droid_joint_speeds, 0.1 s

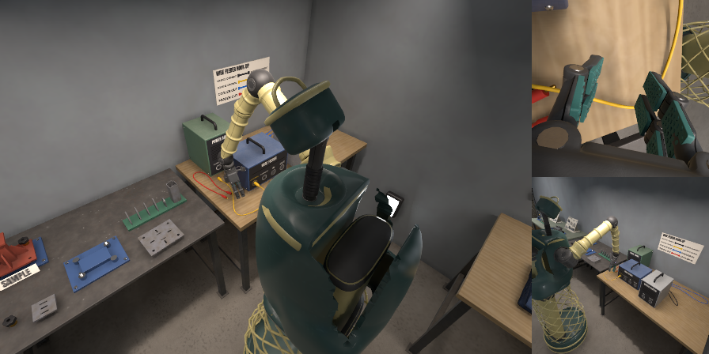R joints 123 8 7 105 -21 -42 137, 633 -229 81, -35 -5 -93, -82 50 28, 50. Torso joints 780. Base. Camera -215 487 1124, 51 -57 -64, -74 -68 1

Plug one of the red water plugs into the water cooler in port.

[-0.05, -0.25, -0.25, -0.23, 0.83, 0.08, 0.16, 0.56, 0.003, 0.000, 0.000, 0.00]
